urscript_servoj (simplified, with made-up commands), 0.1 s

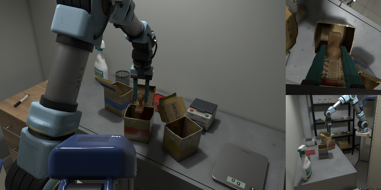R joints 45 22 8 104 -3 54 -14, 548 -445 190, 0 0 -100, 39 92 1, 30. Torso joints 685. Camera -226 -242 696, 82 -22 -52, -24 -97 4
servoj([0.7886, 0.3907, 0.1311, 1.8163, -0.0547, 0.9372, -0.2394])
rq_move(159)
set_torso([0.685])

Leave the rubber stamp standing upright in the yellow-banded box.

servoj([0.8529, 0.3282, 0.1593, 1.7969, -0.0407, 1.0296, -0.4182])
rq_move(184)
